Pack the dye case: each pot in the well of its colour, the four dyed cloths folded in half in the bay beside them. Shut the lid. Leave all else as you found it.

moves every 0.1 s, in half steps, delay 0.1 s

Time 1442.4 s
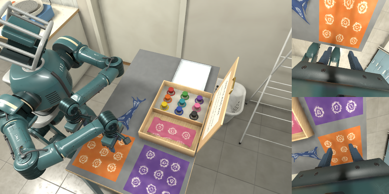C553 R456735363500600500461500408052e393681321 L413735380500600500461500408052e454688443

R500584506501496498500 L494582505500498500500
R500588506 L494586505
R499584504 L495582503500498500500
R499574504500498500500 L497572501
R499564502 L497564501
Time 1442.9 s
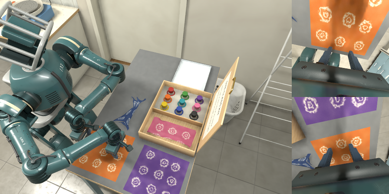C553 R455757364500600500463500407052e394691321 L411757381500600501463501407052e454698443

R499550502 L499550502
R498538499e500510500 L500538500
R500524500 L500524500
R500516500 L500514500
L500506500
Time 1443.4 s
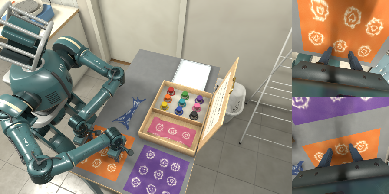C553 R456768364500600500464500407052e396696322 L411768381501600500463501407052e453705443

R500502500
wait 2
R500502500 L500504500
R500508500 L500510500
R502514501 L501516498
R502514501 L501516498
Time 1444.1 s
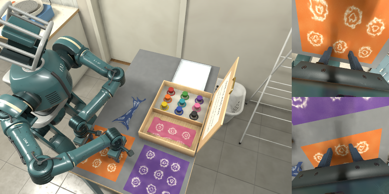C553 R455770364500600500464500407052e396697322 L411769381500600500463500407052e453706443

R500512500 L501514498
L501512498
hold
R500508500 L501508498
hold
L501506498
R500506500
hold
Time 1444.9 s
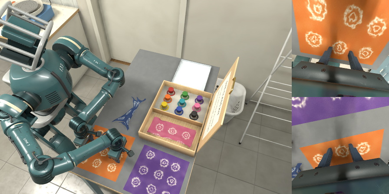C553 R456771364501600500464501407052e396698322 L411770381501600500463500407052e453706443

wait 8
R500506500502500501494 L500506500502500501495
hold
hold
R499506502 L502506501
R499506502500498500494 L502506501502500501494
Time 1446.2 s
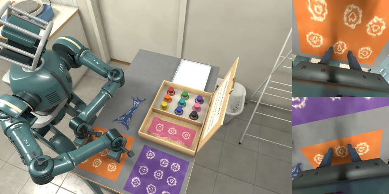C553 R456771364500600501464501407047e396698322 L411770380500600500463500407047e453706443

hold
hold
hold
R497508501502500501494 L501508503501498498494
hold
R499506502 L501508503502500501500
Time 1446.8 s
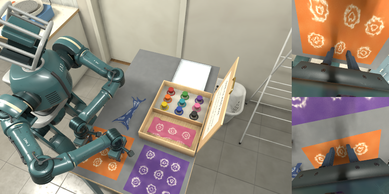C553 R456771364501600501464501407036e396698322 L411770380501600500464500407037e453706443

hold
R499508502500500500494 L501506503502500501494
hold
R498506499
R498506499
